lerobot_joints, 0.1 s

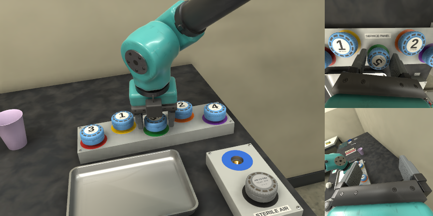R joints 0 7 142 7 -52 161, 521 -342 307, 99 -5 -15, -6 -99 -8, 94. L joints -26 64 71 -8 45 129, 719 -103 61, 4 -26 -96, -99 -14 -1, 59. Camera 624 459 442, 12 -84 -53, -99 -10 -6
{"right_j1.pos": 0.3, "right_j2.pos": 6.7, "right_j3.pos": 141.9, "right_j4.pos": 6.9, "right_j5.pos": -51.7, "right_j6.pos": 160.8, "right_grip.pos": 100, "left_j1.pos": -26.0, "left_j2.pos": 64.0, "left_j3.pos": 71.2, "left_j4.pos": -7.8, "left_j5.pos": 45.0, "left_j6.pos": 129.4, "left_grip.pos": 62}

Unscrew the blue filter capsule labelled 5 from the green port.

{"right_j1.pos": 0.3, "right_j2.pos": 6.7, "right_j3.pos": 141.9, "right_j4.pos": 6.9, "right_j5.pos": -51.7, "right_j6.pos": 160.8, "right_grip.pos": 100, "left_j1.pos": -25.5, "left_j2.pos": 66.1, "left_j3.pos": 65.5, "left_j4.pos": -4.2, "left_j5.pos": 53.1, "left_j6.pos": 107.2, "left_grip.pos": 70}
